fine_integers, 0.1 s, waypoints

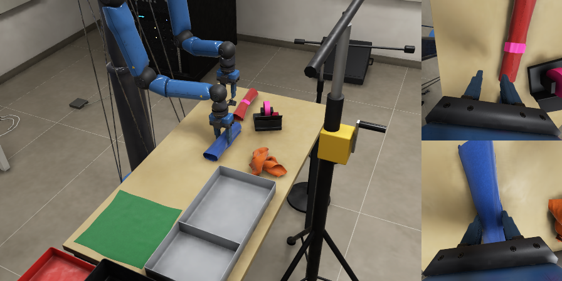R 487 -144 33, 7 0 -100, 100 0 7, 43. L 400 89 106, -1 0 -100, 100 0 -1, 40. Base. Camera 1190 -1476 1165, -40 69 -60, 89 46 -6
48672,-14392,3334,21859,21850,839,4306,40011,8941,10634,-22164,-22224,85,4005,0,0,0

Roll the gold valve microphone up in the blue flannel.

48709,-14444,3473,22300,22267,-137,3689,40056,8954,10697,-22164,-22224,88,4006,-2,-1,0
